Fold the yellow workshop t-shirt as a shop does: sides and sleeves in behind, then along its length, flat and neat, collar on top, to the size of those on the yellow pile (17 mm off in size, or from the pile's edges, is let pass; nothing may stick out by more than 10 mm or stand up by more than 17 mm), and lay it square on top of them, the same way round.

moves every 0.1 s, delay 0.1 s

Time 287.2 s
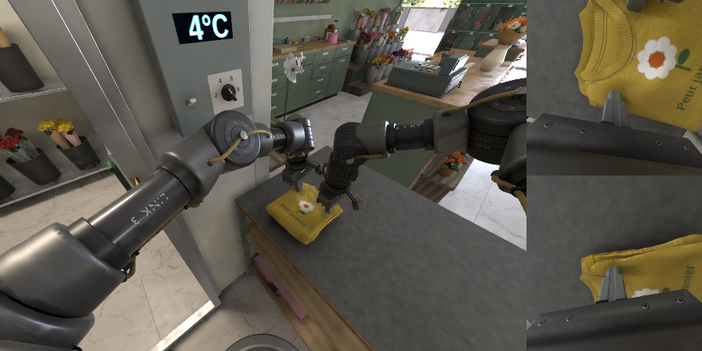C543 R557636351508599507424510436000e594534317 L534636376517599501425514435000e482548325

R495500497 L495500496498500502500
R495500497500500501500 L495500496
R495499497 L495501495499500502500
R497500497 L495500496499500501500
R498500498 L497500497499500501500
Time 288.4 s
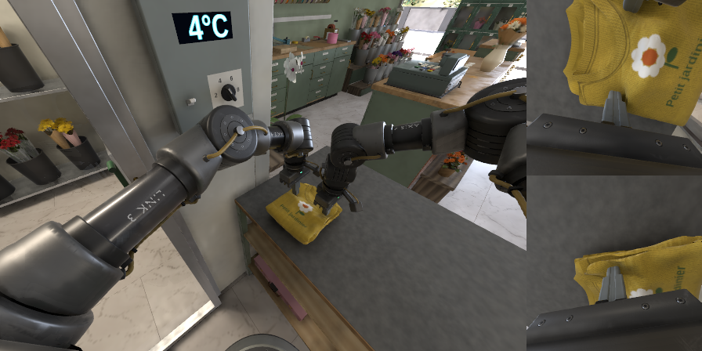C543 R554636349507600506425509435000e594534317 L531636373514599498425509435000e481547325

R497500498 L493499495
R497500498 L495500495498500501500
L496500497499500501500
L497501497499500502500
hold
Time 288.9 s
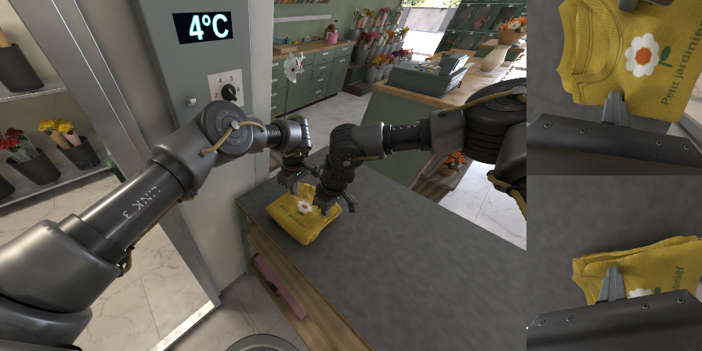C543 R553636348507600506425509435000e593534318 L529636371512599496424507435000e479545326

R499500499
hold
hold
R500500500
hold
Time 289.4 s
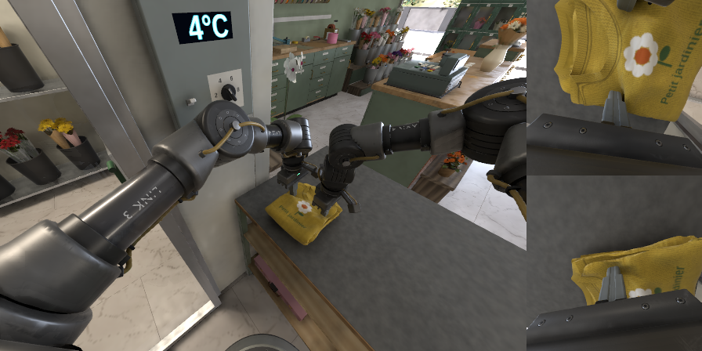C543 R553636348507600506425509435000e593534318 L528636371511599496424506435000e479545326

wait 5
R500494500 L500493500
R500487500 L500487500
R500483500 L500482500
R501483500 L501483500
R504488502500500499500 L503488504502500497500
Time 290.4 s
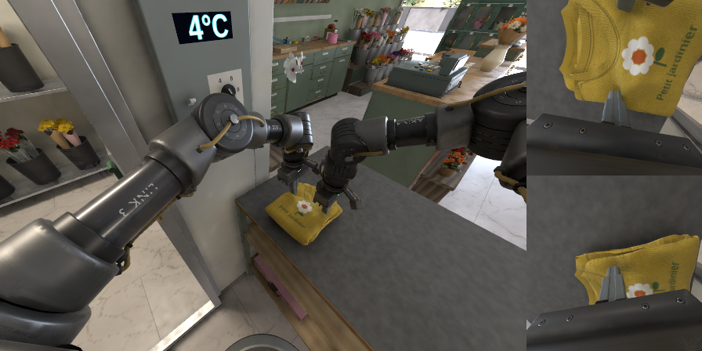C543 R553631348507600506425509435000e593532317 L529631371511599496424506435000e479542326

R507495504501500498500 L506494508505500495500
R513499508 L510498514506500494500
R518499510502500498500 L515499518507500493500
R525499512 L519500523507500493500
R526499513502500498500e509497496 L521499525507500494500
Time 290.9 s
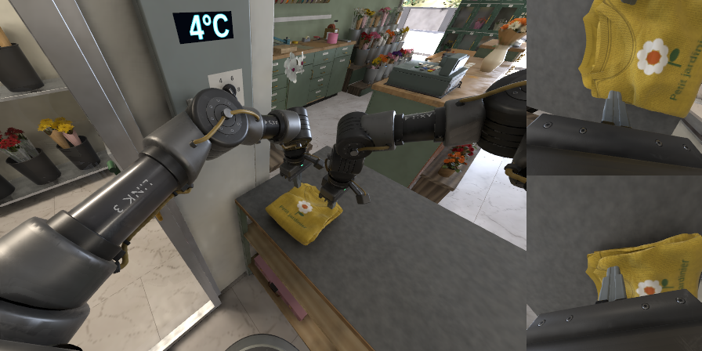C543 R559629351509599508425512435000e596530316 L533629376520598504426518436000e477541326

R518500510 L515500518504500496500
R507500504
R501500500
hold
hold
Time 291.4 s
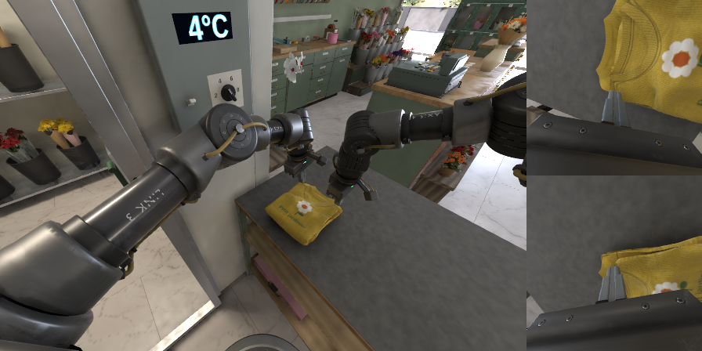C543 R565629354511599509425514435000e598529314 L538629382524597509427524437000e481546325

R505504501501500498500 L505503504502500499500
R509508503502500497500 L509507508504500498500
R509510503503500496500 L510511509504500497500
R506510503504500497500 L507511507504499497500
R503510501 L504510503
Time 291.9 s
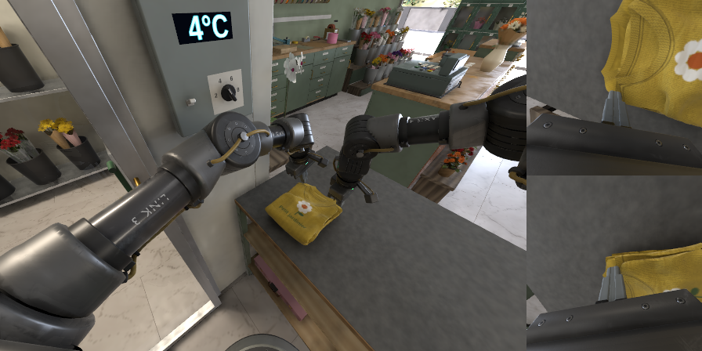C543 R567632355514598512426519436000e598531315 L541632385527595513427529438000e482549324

R501511500501500499500 L501510500
R500511499 L500510499
R499511499 L499510499
R499507500 L499506500
L499503499
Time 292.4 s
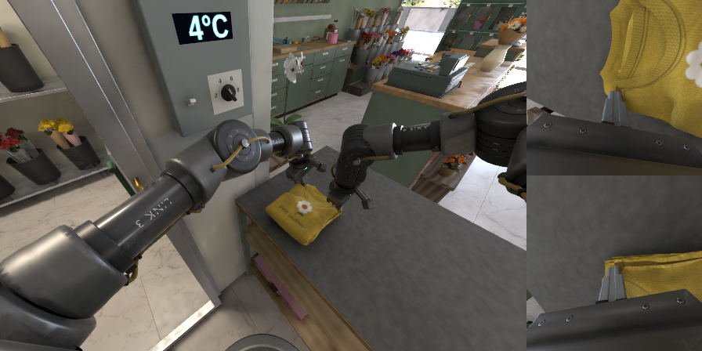C543 R568637355516598513426521436000e597534316 L541637385528595515428531438000e482553324

hold
hold
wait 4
R500501500 L500501500
hold
L500502500
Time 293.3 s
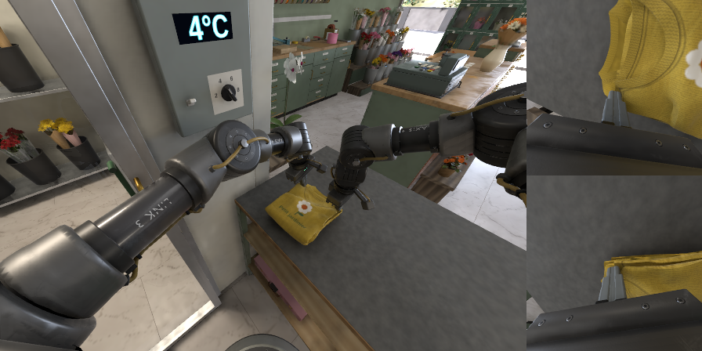C543 R568637356516598514426521436000e597535316 L541637385528595515428531438000e482553325

hold
hold
R500501500
hold
L500501500
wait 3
R500501500 L500502500
R500502500 L500502500500501499500
hold
L500502500501500499500
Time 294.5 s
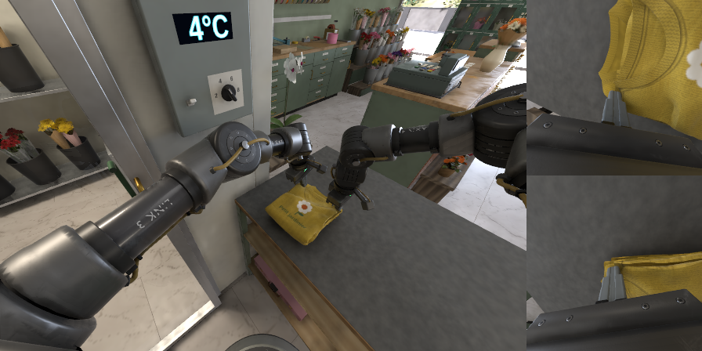C543 R568638356516598514426521436000e597535316 L541637385528595515428531438000e482554325

R500502501
R501502501 L501502501501500499500
R501502502 L502502502
R502502503 L503502502
R503502504 L504502503500500499500
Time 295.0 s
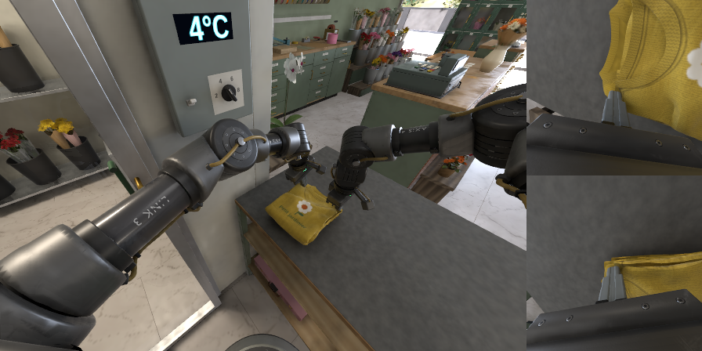C543 R568638356516598514426521436000e598535317 L542637386530594516428533439000e481553326

R504502504 L505502503501500499500
R504502504500501499500 L504503503501500499500
hold
hold
hold
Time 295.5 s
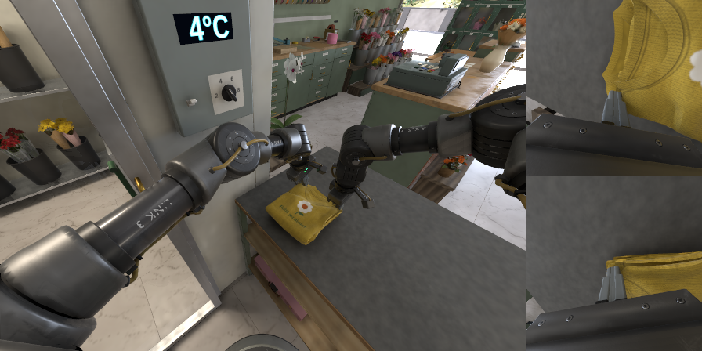C543 R569638357516598513426521436000e597536317 L543637387530594517429534439000e482555325

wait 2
R501502502500500500500 L502502501500500499500
R502503503 L503502502
R503502504 L504502502501500498500
R503502504 L505502503
R503502504 L505501503501500498500
R503502504 L505502503501500498500
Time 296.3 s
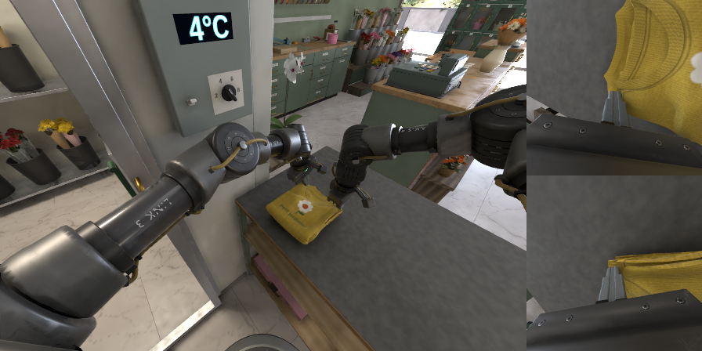C543 R569638358516598513426521436000e598536317 L544637387532593518429536439000e482555325

R503502504 L504502502502500498500
R503502504 L503501502
R502500503 L503501502501500499500
R502500503 L504501502501500498500
R502500502 L503501502
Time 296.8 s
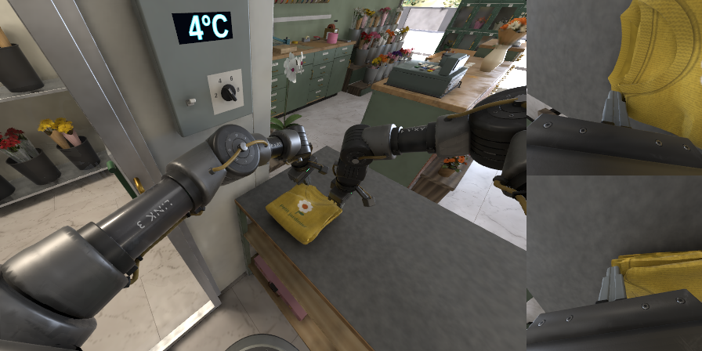C543 R570638359516598513426521436000e597536316 L546638388534592520430539440000e482556325

hold
hold
hold
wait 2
R500494500 L500494500
R500487501500499501500 L501488500501500500500
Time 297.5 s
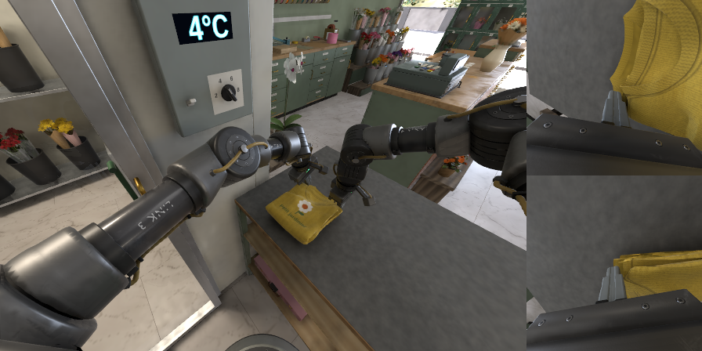C543 R571639360516598513426521436000e598537317 L546638388536591521431541440000e482557325

R500482501 L500483501
R500482500 L500482500
R501483499 L498482502
R502484499 L498483504
R502489499 L498489504
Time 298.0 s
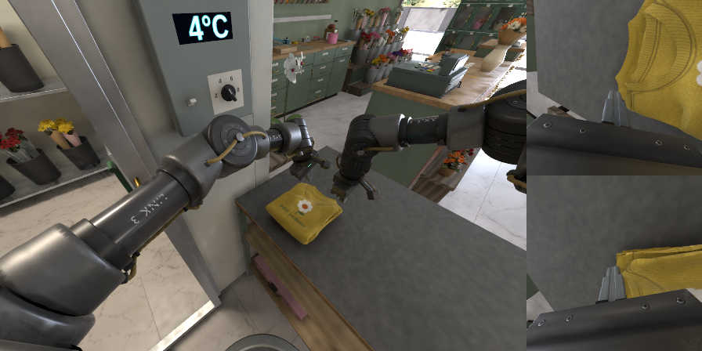C543 R571631360515598514426520436000e599532315 L546631389536591522431541441000e481551326

hold
hold
hold
R500501500501493499526 L499500500497493499526
R500501498501486498500 L498501500494487498500
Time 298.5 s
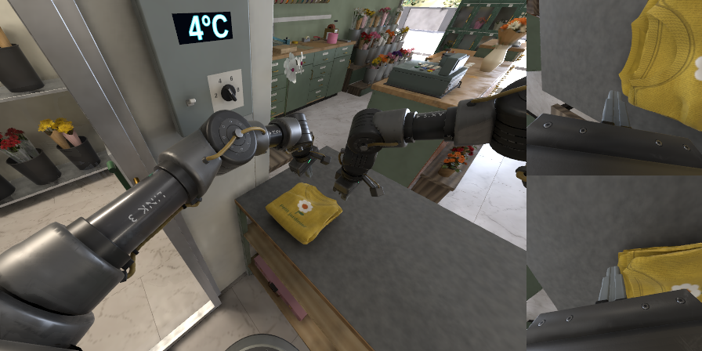C543 R572628360515598513426520436000e600530314 L546628390536591521431541441000e481549325

R500501497500481498500e503494497 L498501500492483497500
R500501497500481498500 L498501499491483497500
R500501498500481497500e507500497 L497501500491483496500
R500500498501481497500 L497501501492483497500
R499501497500480497500e510506497 L497501500492483497500
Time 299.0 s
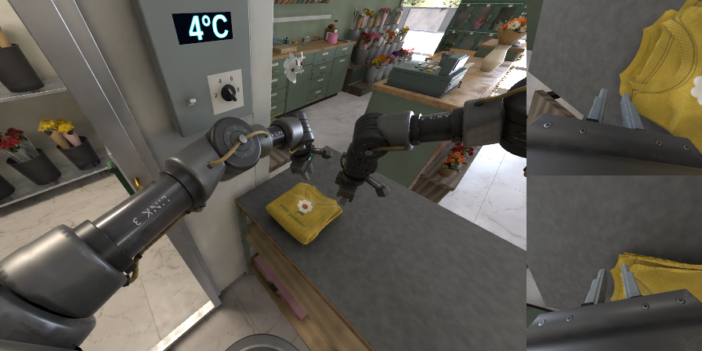C543 R572629359514597518447523418026e602529313 L545629390535592519450535421026e483552324

R499501497500481498500e511507497 L499501499492483497500
R500501497500481498500e514510496 L498501500491483496500
R500501498501481498500 L498501500491483496500
R500501498501481497500 L497502500492483497500e501504499
R499501498500481497500 L498500500492483497500e499500501
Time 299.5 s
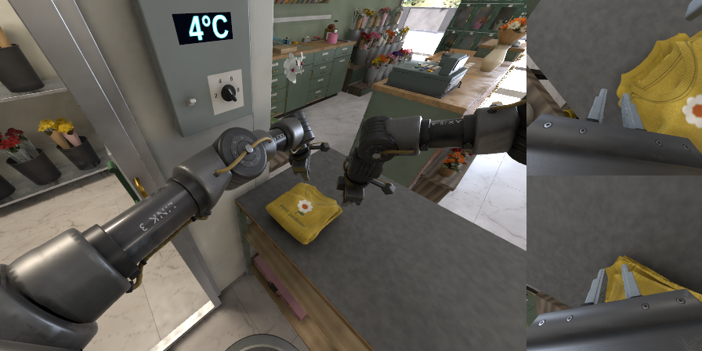C543 R572629358511597523478525406026e607532311 L544630390535592515478524406026e485557323

R499500497500481498500 L497500500492483497500
R500501497500481498500 L497500501492483497500e497500501
R500501497501481498500 L498501500492483497500
R500501498501481497500 L498501500491483497500e495498504
R499501498500481498500 L497501500491483496500
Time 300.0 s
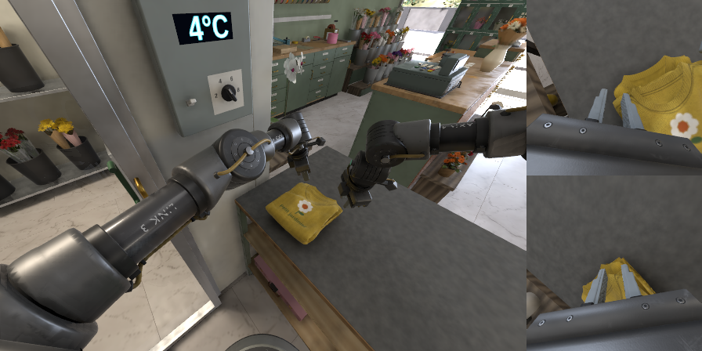C543 R571630356507596527510526404026e610532309 L543630390535593513507511401026e485557323

R499501498500481498500 L496501500492483496500
R500501497500481498500 L497501500492483496500
R500501497501481497500e512508495 L498501500492483497500e498502501
R500501497500481497500 L499501500492484497500e496500502
R500501498500481498500 L498501500492483497500
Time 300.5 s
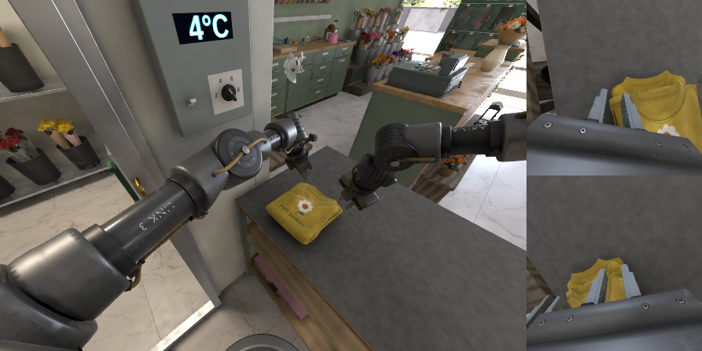C543 R571630355502596529541525413026e614532307 L542630390538592510536496407026e483558324

R499500498500481498500 L497501500491483497500
R500501498501482498500 L497501500492484497500e498502502
R500500498501488499500 L499500500495489498500
L500500500
R499500500500499500500
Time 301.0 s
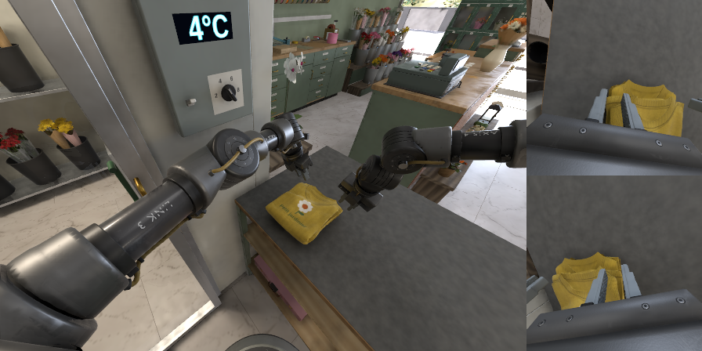C543 R571631354497596529566524429026e618534305 L541631390540591509558482420026e481558325

hold
hold
R499504499 L499504499
R499509498 L498508498499501500500
R498512498 L497512498
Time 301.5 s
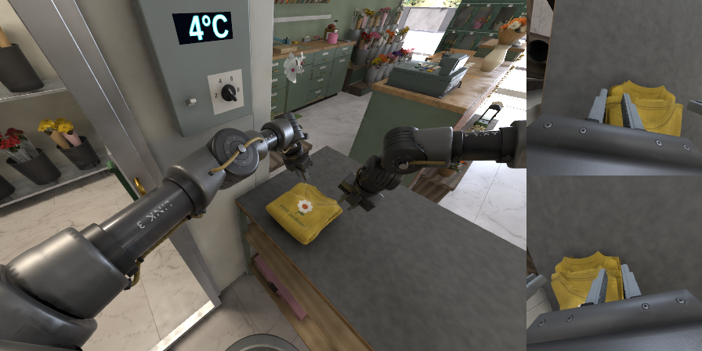C543 R571631354496596529567524429026e618534305 L541631390540591509558482421026e481558325

R498513499 L497512499
R498512499 L498511499
R498512498 L498510498
L499507498
R499503499 L499503499499500500500
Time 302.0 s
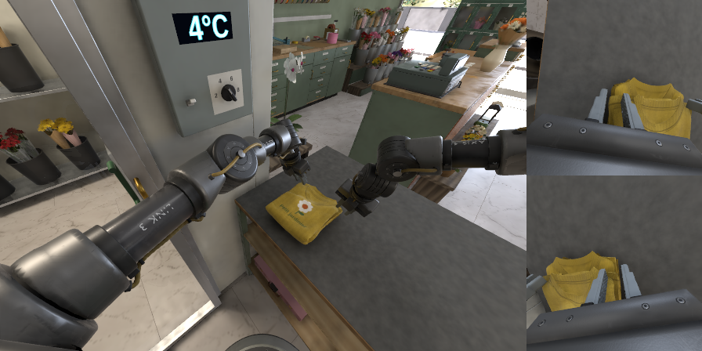C543 R570637354497596529567524429026e617538306 L540637389540591507558481421026e481561325

hold
hold
hold
R500500500500500500497 L500500500500500500497
R499500501500500500497 L500500499
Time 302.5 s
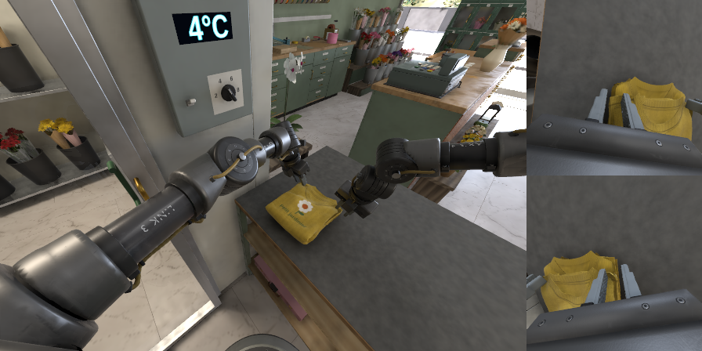C543 R570638353496596529567524429026e617539307 L539638389540592507558481421026e481562325

R499500501500500500497 L501500499500500500497
R499500501500500500497 L501500499500500500497
R499500501500500500497
R499500501500500500497 L501500498500500500497
R499500501500500500497 L501500498500500500497
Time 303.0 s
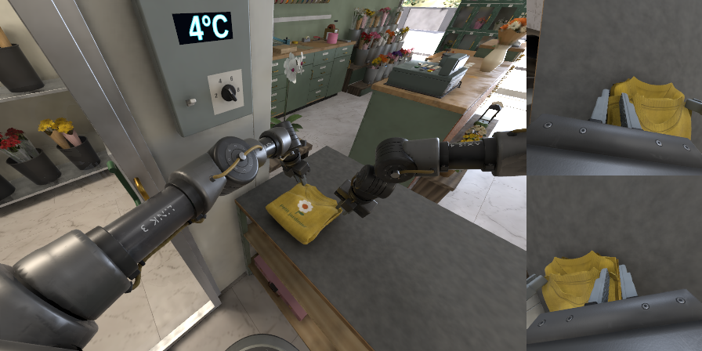C543 R570638354496596529567524429017e617539307 L540638389540591507558480421020e481562325

R499500501499500500497
R499501501499500500497 L501500499500500500497
R499501501500500500497
R499500501500500500497 L501501499501500500497
R499500501500500500497 L501501499
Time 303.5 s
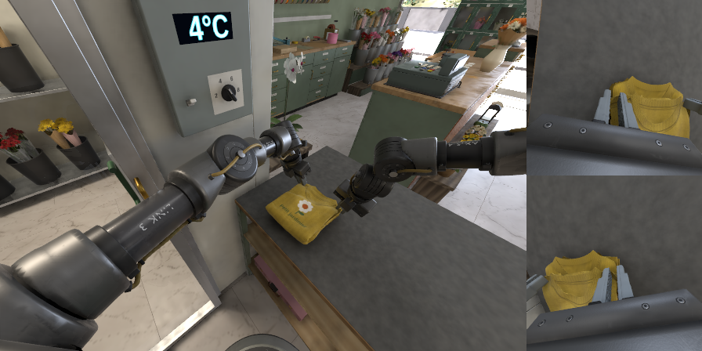C543 R569638355496596529567524429010e616539307 L540637388540591507558481421012e481562325

L501501499500500500497
R500501501500500499497 L500501499
R500501500 L500501499499500500497
hold
hold
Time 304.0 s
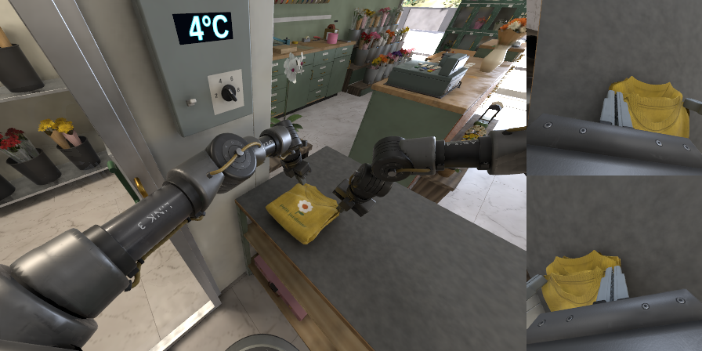C543 R569638355497596529567524429002e616539308 L540637388540591507558481421002e480561326

hold
L500502499500500500497
hold
hold
L501501500500500500506
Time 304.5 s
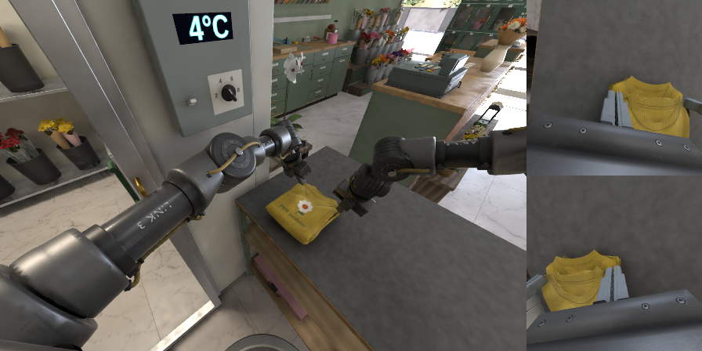C543 R569638355497596529567524429002e616539308 L540637388540591507558481421002e480561326

hold
hold
L500502499
hold
hold
hold
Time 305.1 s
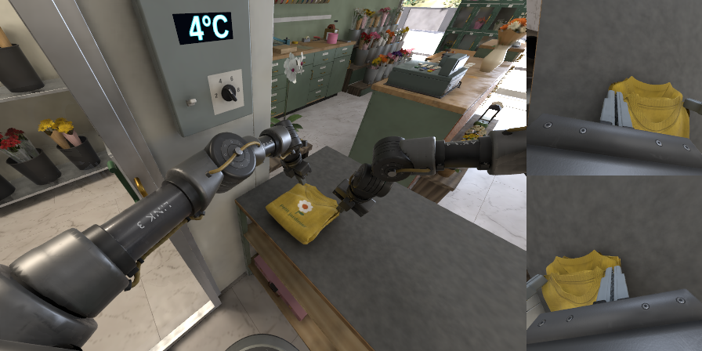C543 R569638355497596529567524429002e616539308 L540637388540591507558481421002e480561326

R500499500 L500500500
R501497500 L501498500
R501497501 L501497500
R501497501 L502497500
R500498502
R500498502 L502498501
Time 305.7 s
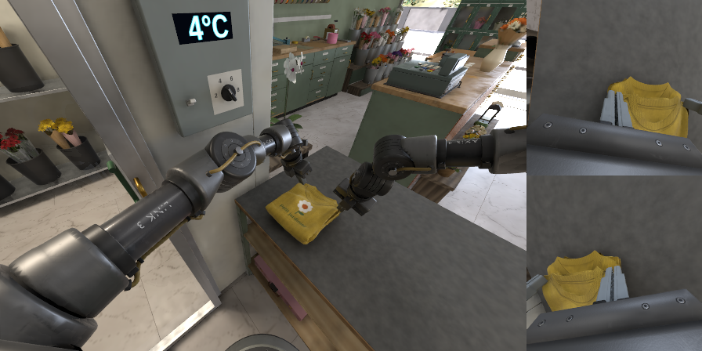C543 R569637355497596529567523429002e616538308 L541636388540591507558481421002e480560325

R501499503 L502499501501500499500
R502499503 L503499501
R502499503 L503499502502500498500
R502499503 L504499502
R502499504 L505499502
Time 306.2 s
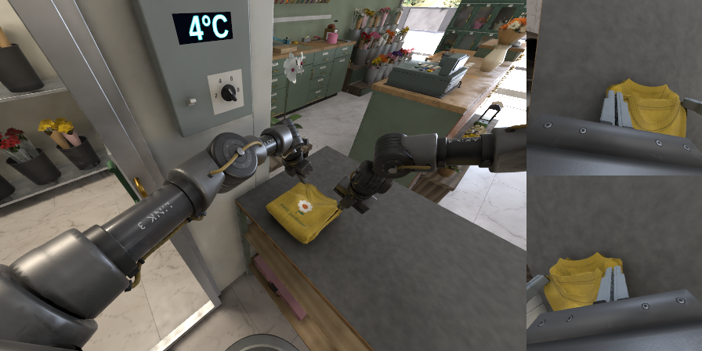C543 R570637356497596529567523429002e616538307 L542636388541591508557481420002e481560325

R503500505 L505500502501500499500
R504500505 L506500502
R504500505 L505500503501500499500
L504500502501500499500
hold
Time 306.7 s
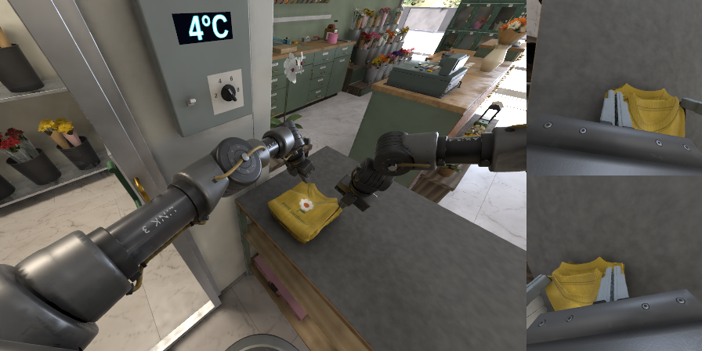C543 R571636358497596529567523429002e616538307 L544636389543590509557481420002e483563324

hold
hold
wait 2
R501500501 L501500500
R501501502 L501501501500500499500
R502501502 L502502501501500499500
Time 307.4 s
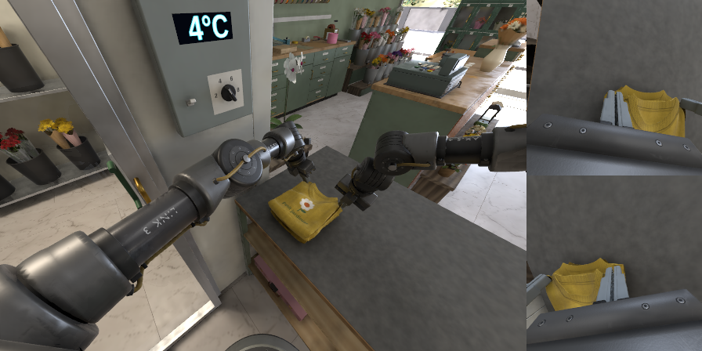C543 R571636359497596529567523429002e616538307 L545636390543590510557481420002e483563323

R502501502 L502502501
R502501502 L503501501501500499500
R502501502 L503501501
hold
hold
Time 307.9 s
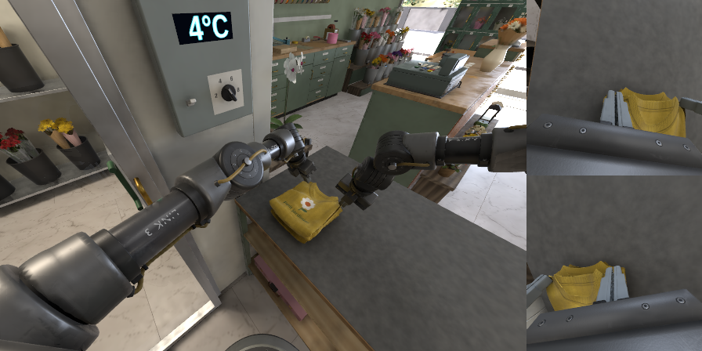C543 R572637360497596529567523429002e616539307 L546636390545589511557482420002e484564323

hold
hold
R500500500500500500514 L500500500500500499514
hold
hold
hold
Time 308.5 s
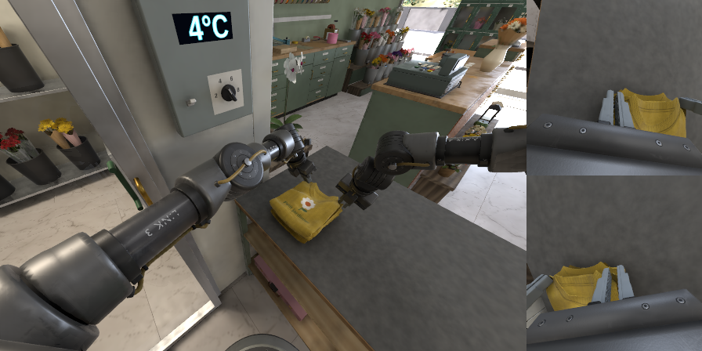C543 R573637360497596529567523429016e616539307 L546637390546588511557481420012e484565323

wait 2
L499499500
R500500499
hold
L499500501
R501500499
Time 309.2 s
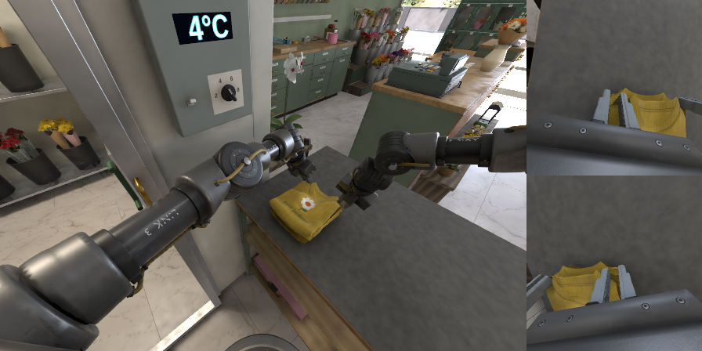C543 R573637360497596529567523429016e616539307 L546636390546588511557481420016e483564323

Le497498502
R501499499 L500499500
R501496499 L499496502e495493505
R502493499 L498493502e495492504
R502489499 L497490502
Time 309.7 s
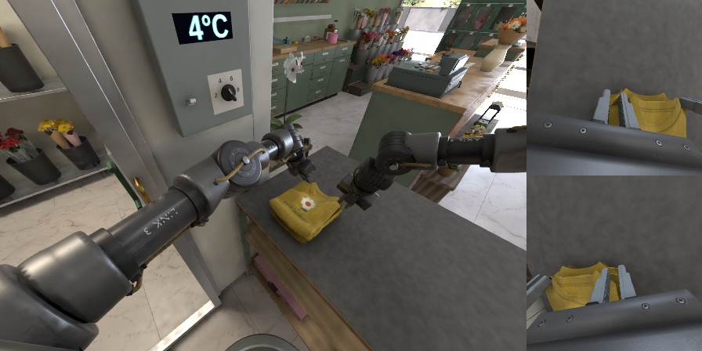C543 R573637359497596529567523429016e617539307 L546636391546588511557481420016e482563324

R502487498e502488496 L498487501
R501485498 L498486500500499501500
R500485498499501499500 L498486499500499502500
R498485498498501498500 L497486498500499503500
R496485497 L497486497
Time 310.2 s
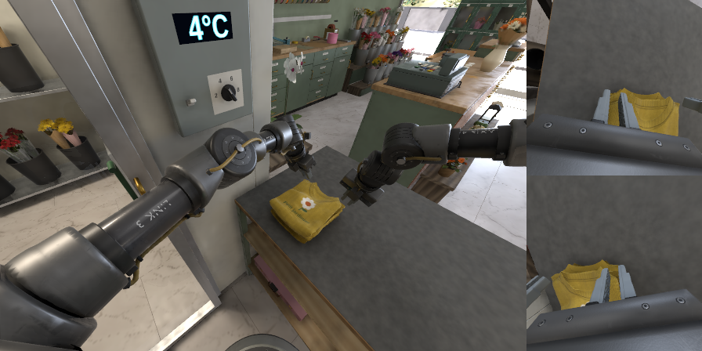C543 R574630359497596529567523429016e618534305 L545630391544589512558482420016e480557326

R497489498499500499500 L497490498
R498495499
hold
hold
hold
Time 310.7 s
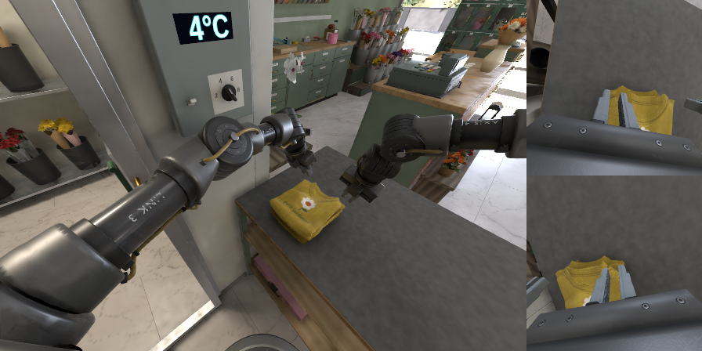C543 R573626358499596527567521428016e616531306 L544626391543590512558483420016e479553327

R491501496497500500500 L496501491499500503500
R481503492495500501500 L491502483497499506500
R476504491495500501500 L489503479497499508500
R478505492495501501500 L490504481497499507500
R483505494495500501500 L492506485497500507500
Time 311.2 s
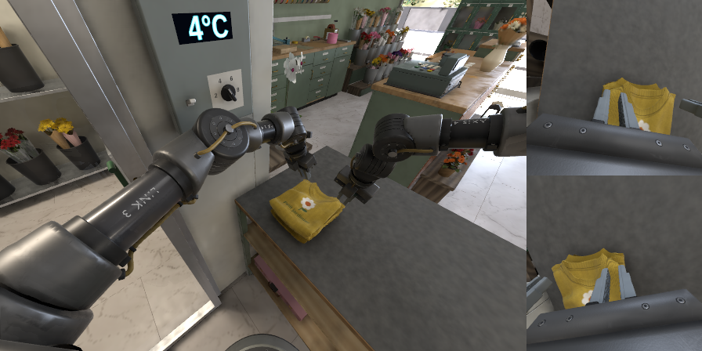C543 R568627356498598522566518427016e612531308 L542627386537592510560484421016e477549327

R488506495495500501500 L495506488496500507500
R492508497496500501500 L497508492497500506500
R494511498 L498510494499499504500
R496512499498500500500 L498512496500499502500
R496513500 L498512496499500502500
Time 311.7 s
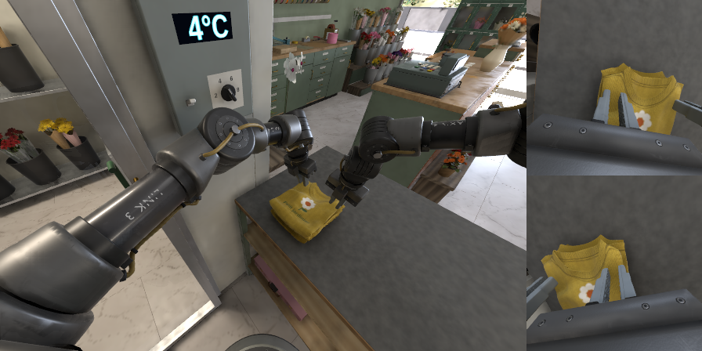C543 R561631354497599515566514426016e607534311 L539631380527596506562487422016e480549326

R497511500499500500500e494504504 L498510497499500502500
R498508500 L500507498
R500503500 L500504499500500501500
R500501499499500500500
hold
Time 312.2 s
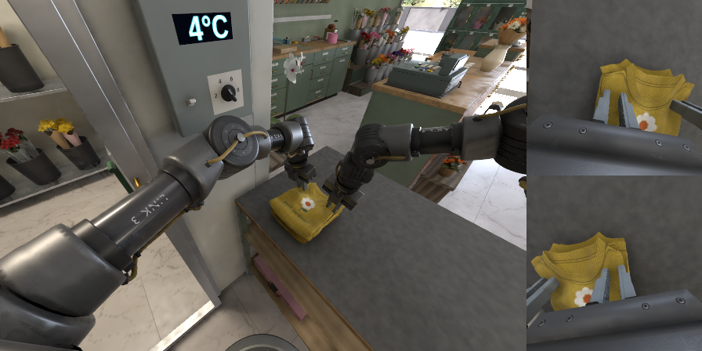C543 R560636354497599514566513426016e605536313 L539635379525597505562488423016e482552325

hold
hold
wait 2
R500500501 L500500501
L501500501501500499500
R500501501 L502501501
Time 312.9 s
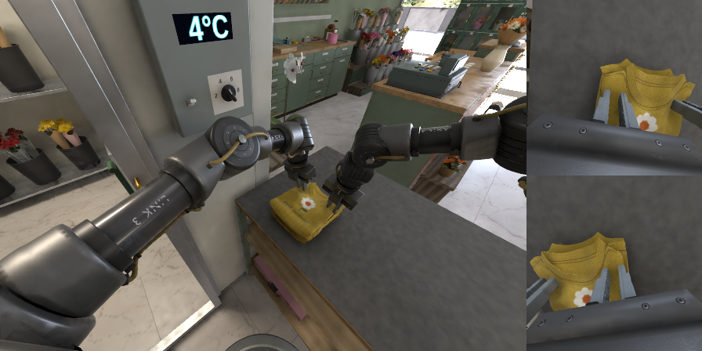C543 R561636354497599513566512425016e605536313 L539635379525597505562488423016e482552325

R500501501 L502500502
R501501502 L503500503501500499500
R503500502 L505500503
R503500502 L505501504501500499500
R503500502 L505501504501500499500
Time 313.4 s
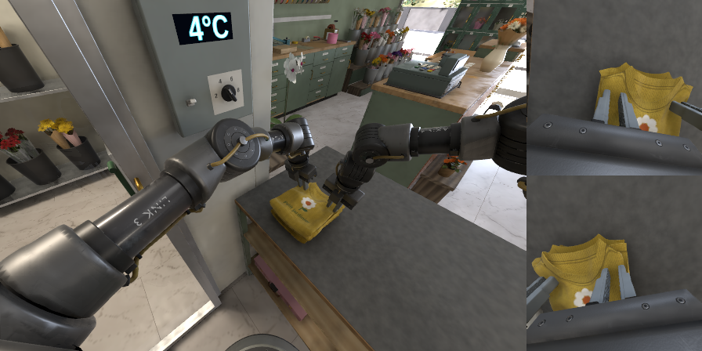C543 R561636355497599513566512425016e605536313 L540635381526596507562488422016e482553325

R502500502 L503500503
hold
hold
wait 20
R501492500 L500492501
R501484499 L500485501
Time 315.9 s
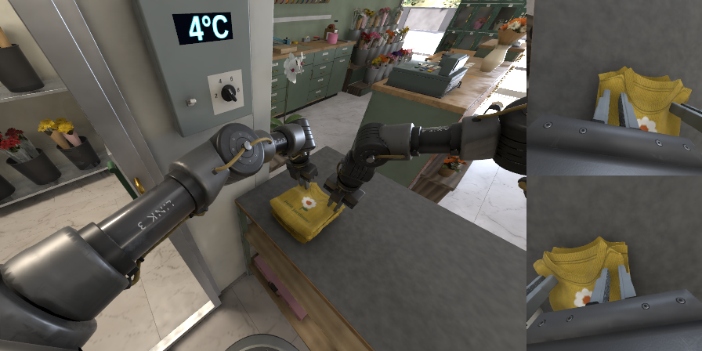C543 R562636355497599513566512425016e606536313 L541636382527596507562489422016e484554324

R501480499 L499481501
R500483498 L499484500
R500489499 L499490500
L500496500
hold
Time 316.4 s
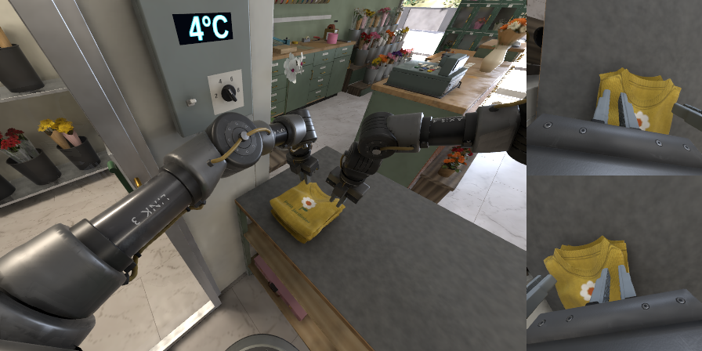C543 R562629355497599513566512425016e607532311 L541629382527596508562489422016e483549324

hold
R500500500
R499498498500500500529 L498498498499500501529
R497494495499500501500 L495495496498500504500
R493491491 L490492493497500506500
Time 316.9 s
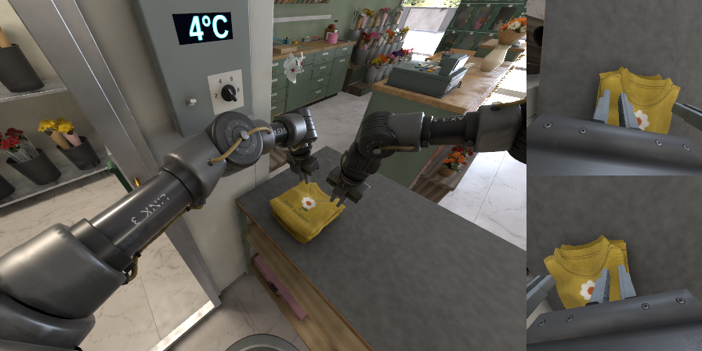C543 R562628354497599513566512425016e607532311 L541628382526596507562488422016e483549324

R489491487498500501500 L484491489496499507500
R486492483498500501500 L479492486495499507500
R482493481497500502500 L475492485495500507500
R481495480 L475494483496500506500
R482497480498500502500 L476496483496500506500
